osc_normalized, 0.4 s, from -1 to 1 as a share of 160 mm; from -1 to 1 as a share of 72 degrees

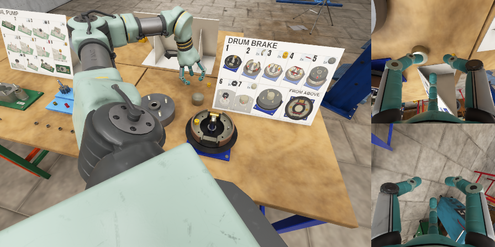R 639 -266 164, 42 -4 -91, 58 -76 30, 56, tips 0 -36 146, 31 18 147, -31 18 147. L 399 596 106, 22 -7 -97, 31 95 1, 47, tips 0 32 146, 27 -16 146, -27 -16 147. Base. Head 61 52. Camera 62 68 567, 30 54 -78, 87 -49 0

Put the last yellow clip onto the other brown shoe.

[0.000, 0.001, 0.002, 0.000, 0.000, 0.000, 0.22, 0.000, 0.000, 0.000, 0.000, 0.000, 0.000, 0.000, 0.000, 0.000, 0.405, 0.143, -0.183, -0.047, 0.041, 0.166, 0.33, 0.000, 0.000, 0.000, 0.000, 0.000, 0.000, 0.000, 0.000, 0.000, 0.000, 0.000, 0.000, 0.000, 0.000]
